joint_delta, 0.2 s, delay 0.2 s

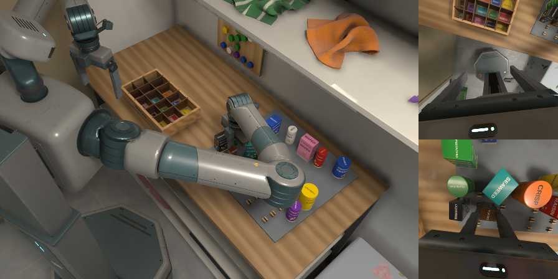R joints 68 79 -81 127 -101 83 77, 428 -428 75, 0 0 -100, -47 -88 0, 46. L joints 110 11 -71 136 -60 91 -52, 284 10 339, 0 0 -100, 0 -100 0, 128. Torso joints 687. Base. Camera -333 -711 1177, 55 28 -79, 46 -89 0

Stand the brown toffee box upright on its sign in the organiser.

R535503530512545548498497 L500500500501500500500500 B500500500
